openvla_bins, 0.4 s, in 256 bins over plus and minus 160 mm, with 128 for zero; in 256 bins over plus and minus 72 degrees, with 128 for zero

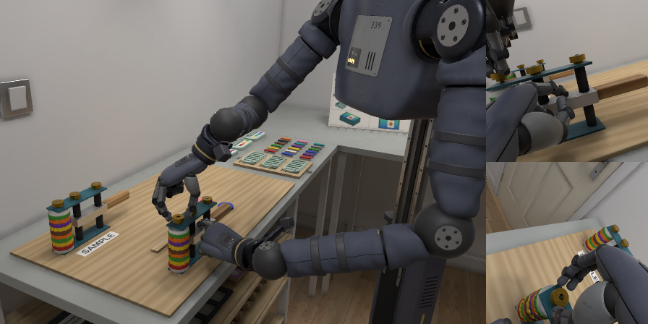R -142 112 899, -4 93 35, -99 1 -15, 27, tips 14 25 124, 24 65 125, 6 68 126, -10 43 56, -22 41 51. L -66 200 981, -26 45 86, 75 65 -11, 0, tips 33 -78 94, 29 -110 121, 6 -40 64, -10 -37 59, -22 -38 54. Camera 1423, 4 -94 -35

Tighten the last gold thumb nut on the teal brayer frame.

129 128 128 131 55 101 77 128 129 128 128 130 128 128 128 128 128 125 134 128 126 132 128 128 128 128 128 128 0 128 128 128 128 128 129 128 128 128 128 128 128 128 128 128
